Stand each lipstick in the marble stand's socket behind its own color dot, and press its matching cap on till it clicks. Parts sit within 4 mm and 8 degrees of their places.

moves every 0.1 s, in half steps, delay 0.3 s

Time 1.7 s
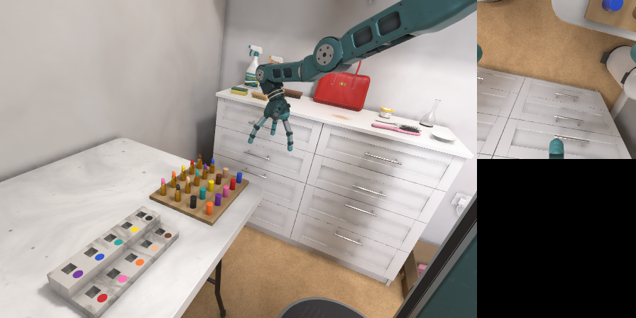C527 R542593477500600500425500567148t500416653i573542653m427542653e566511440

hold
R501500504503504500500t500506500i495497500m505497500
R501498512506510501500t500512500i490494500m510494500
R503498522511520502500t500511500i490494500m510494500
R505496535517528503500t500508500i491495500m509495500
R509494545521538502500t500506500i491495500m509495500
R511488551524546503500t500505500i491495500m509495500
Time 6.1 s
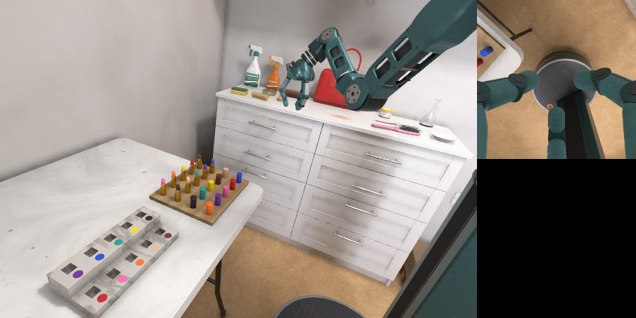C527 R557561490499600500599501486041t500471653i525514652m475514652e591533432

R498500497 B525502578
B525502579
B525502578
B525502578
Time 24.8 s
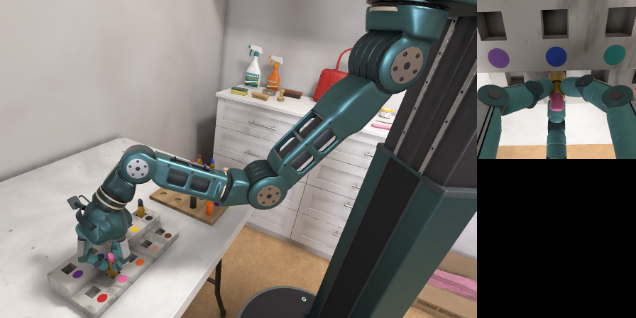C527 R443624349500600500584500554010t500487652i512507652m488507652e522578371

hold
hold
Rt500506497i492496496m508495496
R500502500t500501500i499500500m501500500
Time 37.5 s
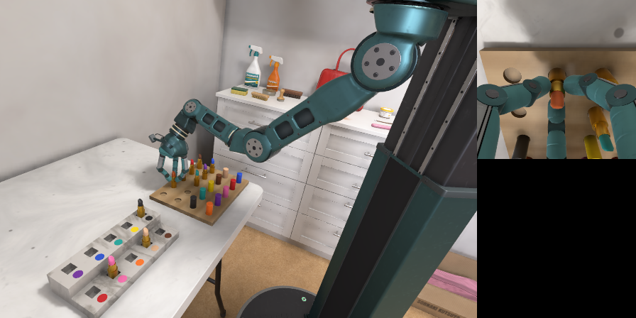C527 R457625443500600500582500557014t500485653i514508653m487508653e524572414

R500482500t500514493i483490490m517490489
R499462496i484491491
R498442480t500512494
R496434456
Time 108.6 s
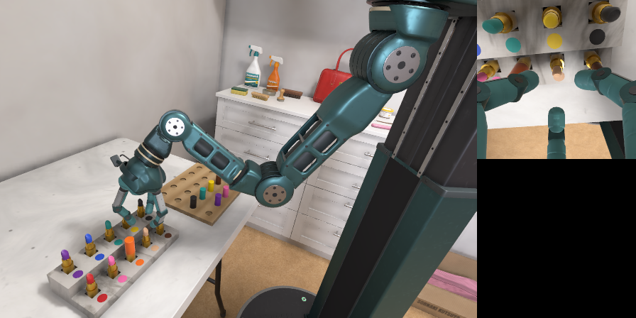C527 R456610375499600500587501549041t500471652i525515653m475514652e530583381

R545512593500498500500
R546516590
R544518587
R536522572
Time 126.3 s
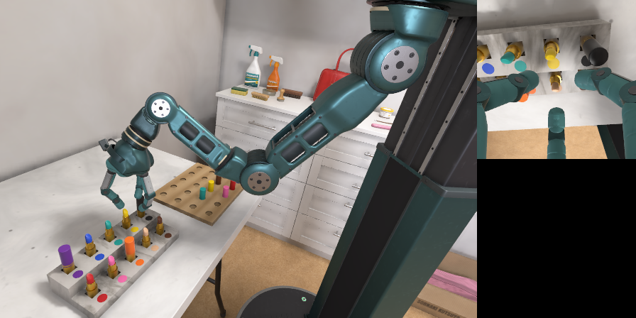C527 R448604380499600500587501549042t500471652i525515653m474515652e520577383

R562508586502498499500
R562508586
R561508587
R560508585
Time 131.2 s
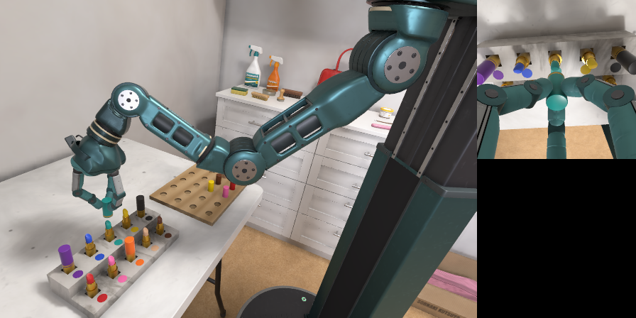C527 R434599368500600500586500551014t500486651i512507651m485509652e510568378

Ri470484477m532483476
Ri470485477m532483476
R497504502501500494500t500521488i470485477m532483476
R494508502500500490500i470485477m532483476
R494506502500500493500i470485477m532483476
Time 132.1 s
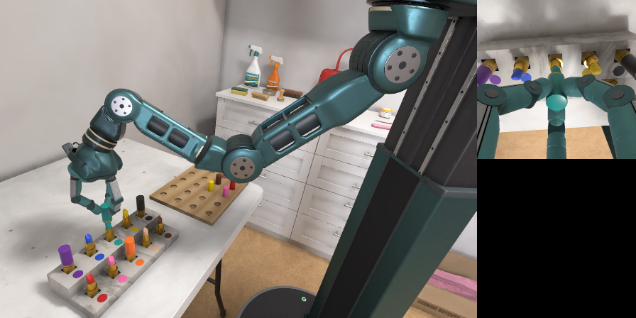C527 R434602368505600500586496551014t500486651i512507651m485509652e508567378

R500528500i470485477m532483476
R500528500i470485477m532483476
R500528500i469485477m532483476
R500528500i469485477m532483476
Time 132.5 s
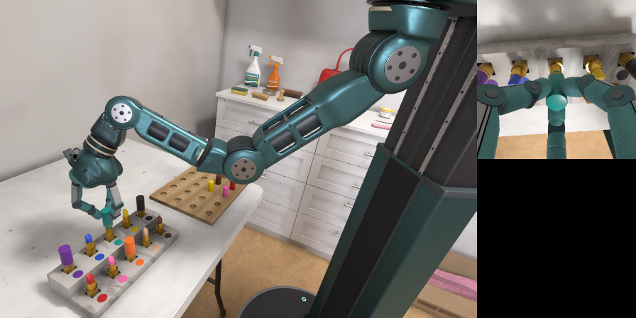C527 R433606368504600500586496551014t500486651i512507651m485509652e509568379

R500530500500500500500i469485477m532483476
R503532500i469485477m532483476
R503540500i469485477m532483477
Rt500523486i471483477m530483478
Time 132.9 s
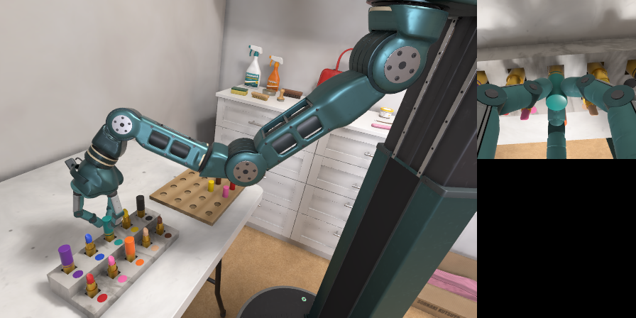C527 R433612368504600500586496551014t500486651i512507651m485509652e510569379

R503536500
R503534500
hold
hold
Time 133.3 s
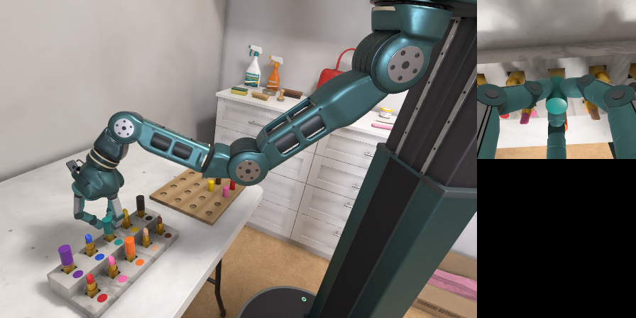C527 R433613368503600500586498551013t500487650i511507650m484509651e510569379

hold
R506514501t500514492i478487485m526485484
R506506501t500505498i492495496m510494496
R503506500t500499500i500500501m500500501
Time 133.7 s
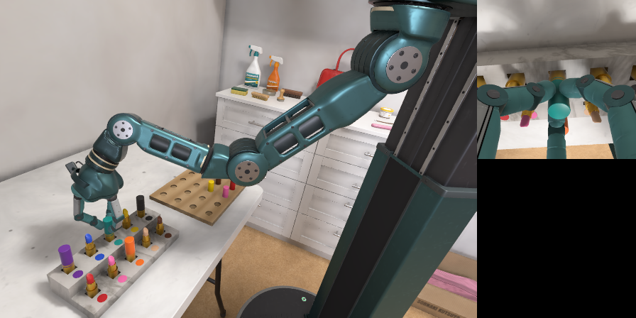C527 R433614368503600500586497551012t500490649i511506650m482510652e510569379

R503506500t500499500i501500500m499500500
R503504500t500498499i501501499m499500499
R503500500t500498500i501501499m499501499
R500492500t500493501i506503500m496502500
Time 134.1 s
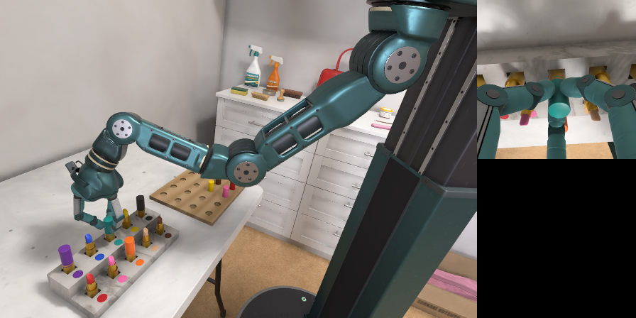C527 R433614368504600500586496551015t500489650i512507651m481511653e510569379

R501480502t500487502i512507501m492505500
R506460505501502504500t500488502m494503500
R514446512500504510500t500492502i506504502m498501500
R532450531500512507500t500496501
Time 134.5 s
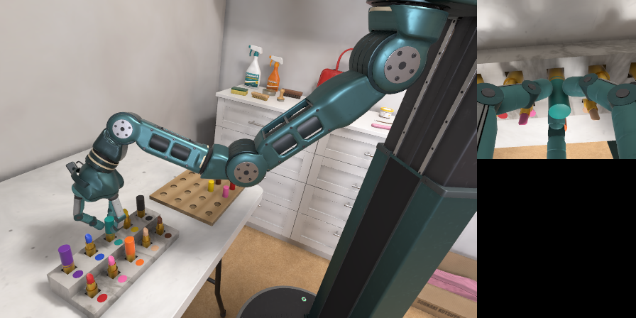C527 R434614368505600500586496551021t500485650i515509650m479512652e511569379

R552464549500520503500
R566486563500524500500t500498500
R573502573500526497500
R574512575500528497500
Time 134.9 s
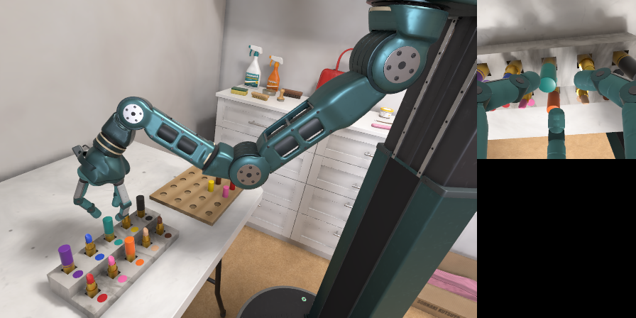C527 R437604371500600500588500547041t500473652i525514652m474515652e513572380

R574518575500528500500
R576520574500528500500
R576518574500528497500
R574518575500528497500
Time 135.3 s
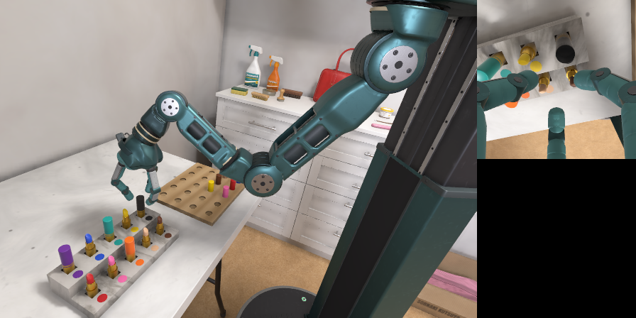C527 R452603386500600500596500529042t500471652i525514653m474515652e525580385

R573520573502528499500
R573520573502528499500
R573518573502528499500
R576516574502528499500
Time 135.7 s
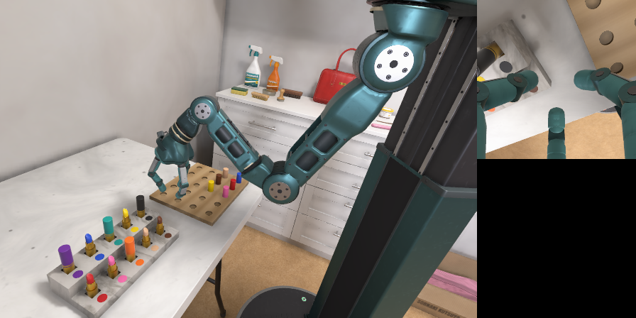C527 R468607402500600499600500509042t500471652i525514653m474515652e538587389

R576518574500528500500
R573520573500528500500
R568524569500526497500
R559526559502522499500
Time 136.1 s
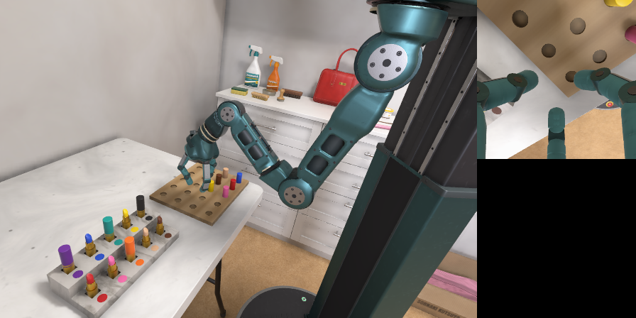C527 R482610416499600500600500490042t500471652i525514653m474515652e550590390

R547528546502518499500
R530526528502510499500
R515524514502504499500
R506514505502502499500
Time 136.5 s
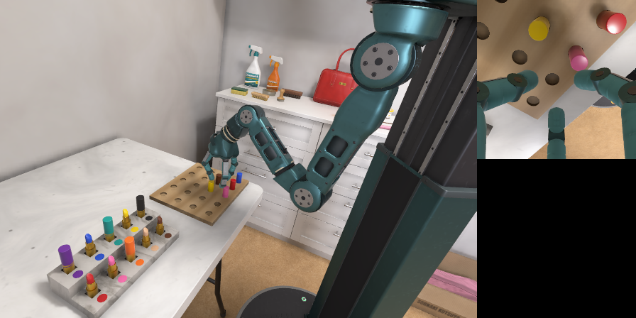C527 R499616433499600499595500469042t500471652i525514653m474515652e559592390

hold
hold
hold
R499516498t500504501i495497500m504498500
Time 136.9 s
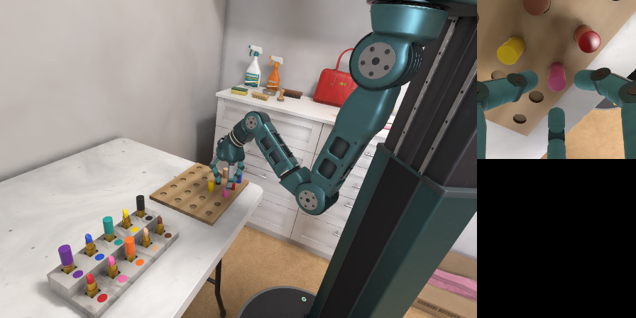C527 R503620437500600500593500464042t500471652i525514653m474515652e562592389

R497532500
R499534498t500505500i495497500m504497500
R500526500t500506500i495497500m504497500
R500514500t500506500i495497500m504497500
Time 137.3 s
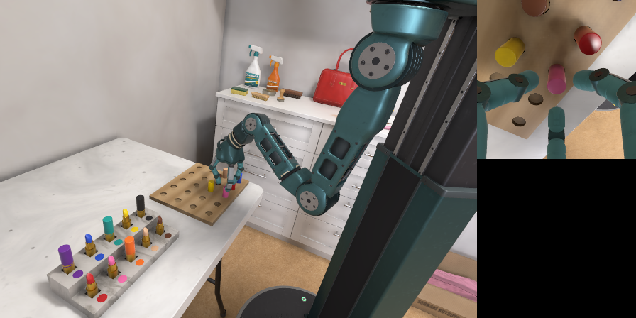C527 R503622437500600500593500464040t500472652i524514653m475514652e562593388

Rt500505500i495497500m504497500
Rt500506500i495497500m504497500
R500500500t500506500i495497500m505497500
Rt500506500i494497500m505497500
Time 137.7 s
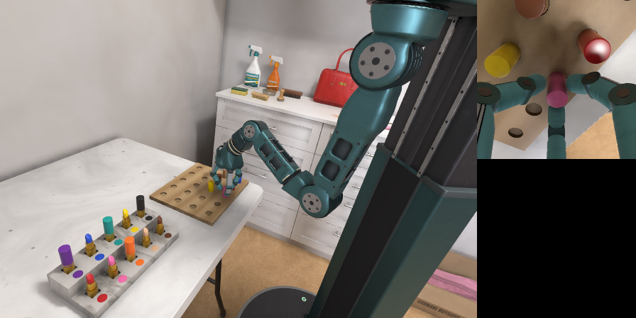C527 R503627437500600500593500464024t500480653i517510653m481511653e563593387

Rt500506497i492495495m507496496
Rt500515491i480488486m519489488
R500500500t500524485i470483476m529483478
R499484498t500526484i469482475m531482476
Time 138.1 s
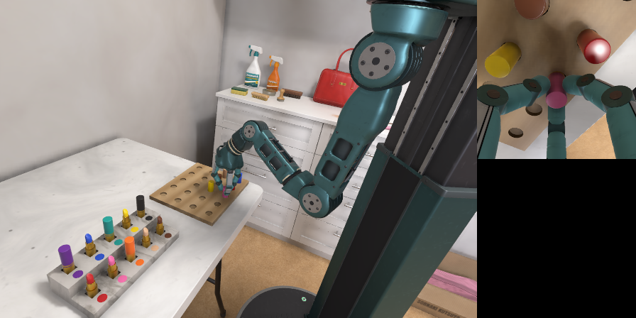C527 R503627437500600500593500464017t500484654i514508654m484509654e563593387

R495468493500498500500
R480460472500492500500t500524485i471483477
R464462449500484500500m532482475
R451470430500478500500
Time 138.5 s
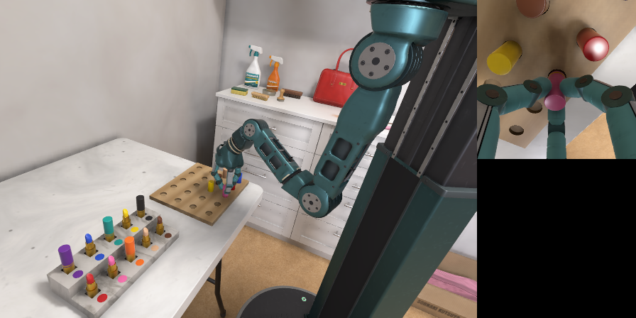C527 R503625437500600500593500464013t500485652i511506652m484509652e563593387

R443476418498476501500
R442480414498474501500
R442482414498472501500
R442484414499474498500
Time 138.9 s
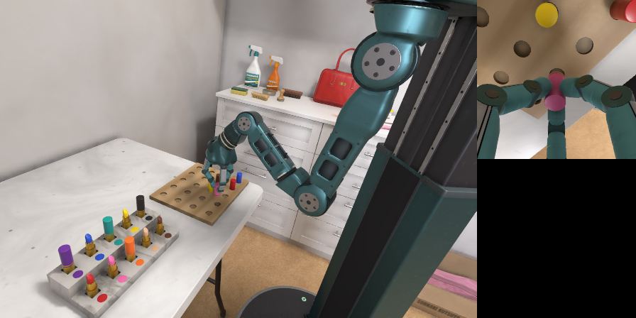C527 R495618425500600501597500476013t500486652i511506652m485509652e560592387

R440482415499474498500
R442484414498474501500
R442484414498474501500
R442482414498472501500
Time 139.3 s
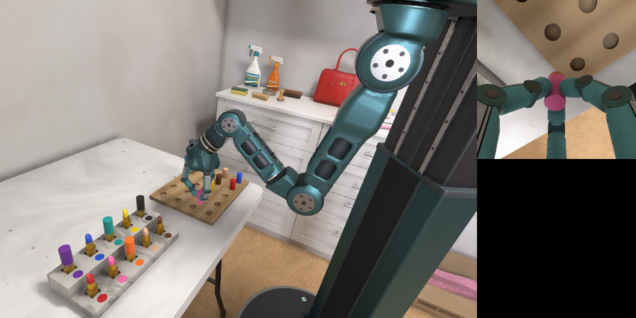C527 R482614406501600501600499495013t500486652i511506652m485509652e554591386

R440482415498472501500
R440484415498474501500i471484478
R440484415498474501500
R442482414498474501500
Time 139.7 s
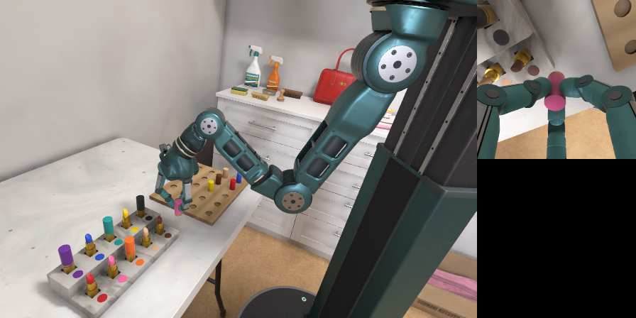C527 R470610387500600500599500516013t500486652i511506652m485509652e543589384

R443482415500474500500
R443486415500474500500i471485478m531481475
R443490418498474501500i471485478m531481475
R451498430498478501500i471485478m531481475
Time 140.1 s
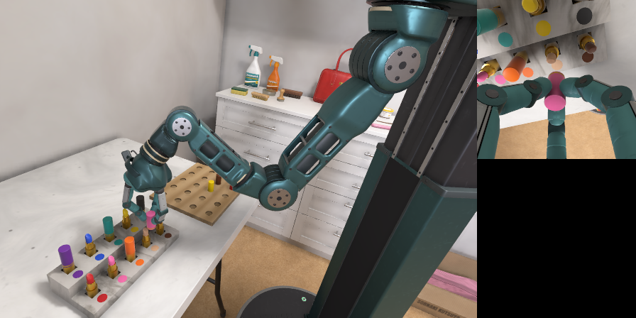C527 R457607369500600500594499535013t500486652i511506652m485509652e531584379

R463506443498482501500i471485478m531481475
R478516464498490501500i471485478m531481475
R490520485500496503500t499524485i471485478m531481475
R498514497t499524485i471485478m531481475
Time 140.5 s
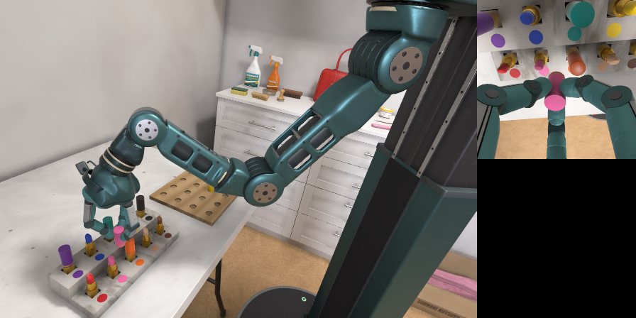C527 R447605354501600501587499549013t500486652i511506652m485509652e520577372

Rt499524485i471485478m531481475
Rt499524485i471485478m531481475
Rt499524485i471485478m531481475
R498500501497500500500t499524485i471486479m531481475
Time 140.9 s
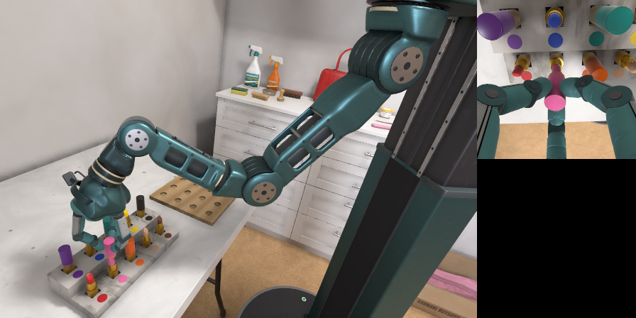C527 R443609349500600500584500554013t500486652i511506652m485509652e518575370

R496502505492500496500t499524485i471486479m531480475
R495504506488500494500t499524485i471486479m531480475
R496506505t499524485i471486478m531480474
R500508503t499524485i471486478m531480474
R500514500t499524485i471486479m531480475
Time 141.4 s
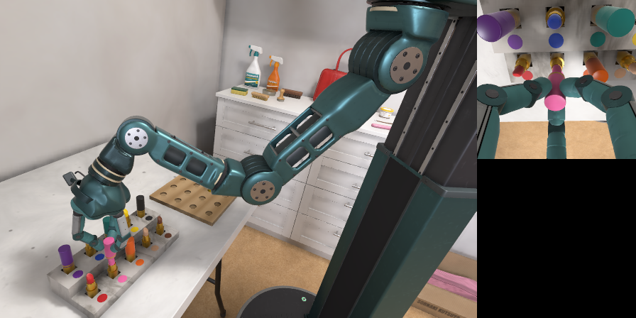C527 R443609349502600497584500554013t500486652i511506652m485509652e518575371

R500522500t499524485i471486479m531480475
R502528499t499524485i471486479m531480475
R500528500t499524485i471486479m531480475
R500526500t499524485i471486479m531480475
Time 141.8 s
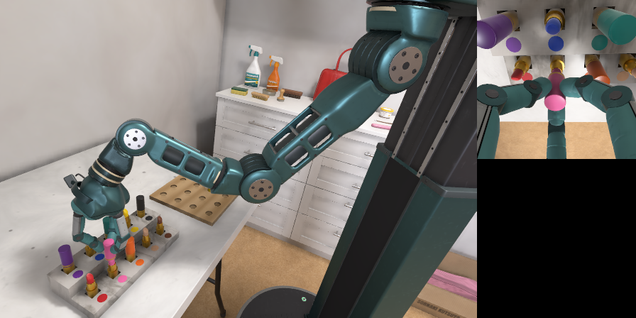C527 R443611350503600494584501554013t500486652i511506652m485509652e518575372

R500526500t499524485i471486479m531480474
R500528500t499524485i471486479m531480474
R500530500t499524485i471486479m531480474
R501530502t499524485i471487479m531480474
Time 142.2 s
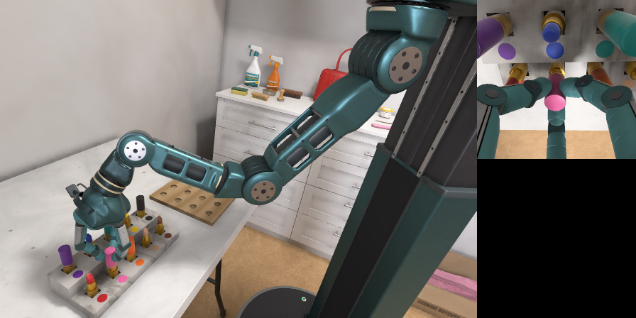C527 R443618350503600495584500554013t500486652i511506652m485509652e519576372

R504538502t499524486i471487480m531480476
R503536500t500524485i471483477m531482478
hold
hold
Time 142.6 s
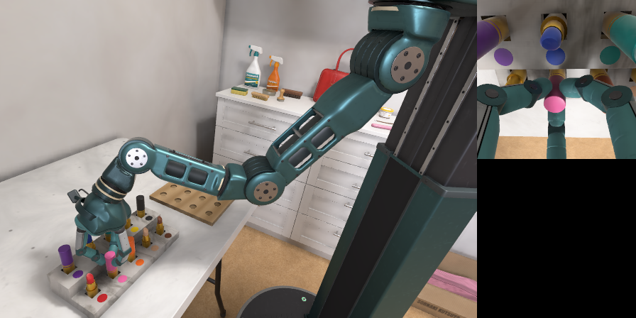C527 R442620350502600494584502554013t500486651i511506651m484509651e520576372

hold
R504516499t500518490i479488486m526485485
R504506499t500506497i492496496m510494496
R502506499t500499500i500500501m501500500
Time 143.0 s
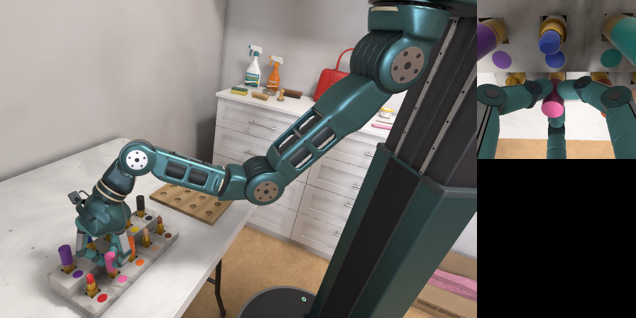C527 R442622350501600494584502554012t500486651i509505649m483510651e520577372

R502506499500500497500t500499500i501501500m500500499
Rt500499500i501501500m499500500
R502500499t500498499i501501499m499501499
R500492500t500494500i507504500m496502500
